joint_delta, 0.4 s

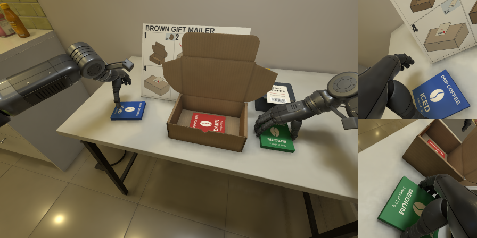R joints 73 29 -45 63 90 -91 -68, 594 -172 13, 0 2 -100, -5 100 2, 96, tips 15 -10 124, 21 100 125, 4 101 125, -13 101 122, -28 95 107. L joints 96 64 -82 93 62 -67 47, 605 391 87, 2 0 -100, -97 -23 -2, 96, tips 15 24 117, 21 -117 117, 4 -118 118, -12 -118 115, -28 -115 94. Torso joints 174. Base. Head 16 36. Camera 166 25 475, 66 22 -72, 27 -96 -5

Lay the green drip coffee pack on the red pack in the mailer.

R534523501570529469577485t501522504i500485502m500496501r500497500l500500500 L500501500501500500500500t500499500i500500501m500500499r500500500l500499499 B500500500 E500501
